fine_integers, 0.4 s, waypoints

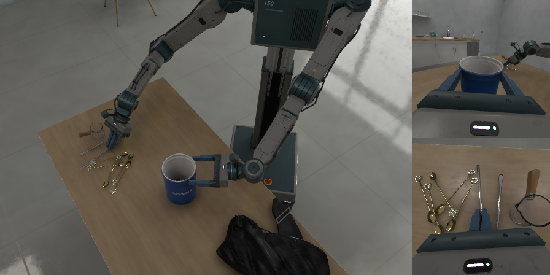R 598 -666 16, 52 -34 -78, -55 -84 0, 4. L 750 -273 149, 9 -99 -9, -100 -9 0, 92. Camera 1478 -89 1222, -63 -12 -77, -18 98 -1
59757,-66550,1601,26839,-7972,9352,407,75015,-27285,14871,13443,-12245,12317,9184

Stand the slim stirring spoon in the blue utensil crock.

60570,-65774,4464,27206,-7937,9573,524,74884,-27465,14921,13433,-12244,12286,10380
